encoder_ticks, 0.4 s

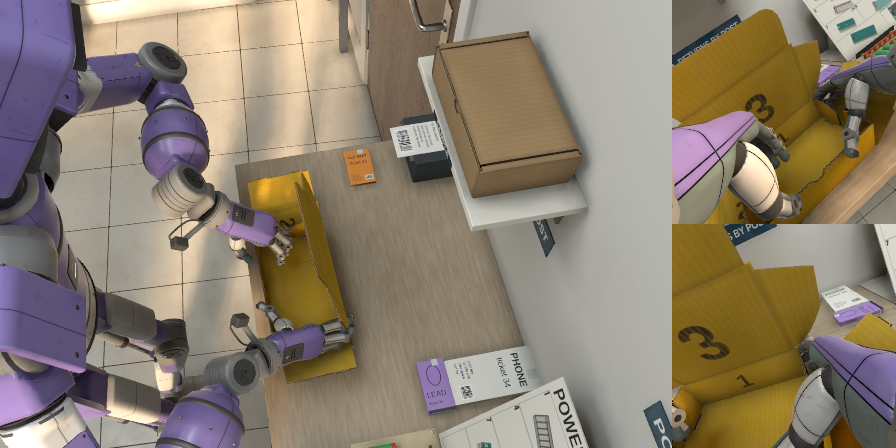R joints 35 53 -65 118 -6 -33 127, 400 -60 47, 16 78 -61, 96 -27 -9, 96, tips 22 -36 107, 20 128 108, 4 128 110, -12 123 111. L joints 54 42 -78 138 10 -85 75, 336 40 93, 6 -10 -99, -98 20 -7, 42, tips 15 -20 124, 21 -77 126, 4 -77 125, -12 -76 122. Torso joints 511. Base. Camera 392 -522 1214, 7 47 -88, 98 -18 -2
2442,2649,1309,3389,1980,1671,3491,96,22,-36,107,20,128,108,4,128,110,-12,123,111,2660,2527,1164,3616,2157,1082,2907,42,15,-20,124,21,-77,126,4,-77,125,-12,-76,122,511,0,0,2048

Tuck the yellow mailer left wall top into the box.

2431,2640,1314,3379,1956,1672,3492,96,16,-27,113,20,123,111,4,126,111,-12,123,110,2652,2662,1161,3600,2125,1415,2820,33,15,-20,125,21,-74,126,4,-74,126,-12,-75,122,511,0,0,2048
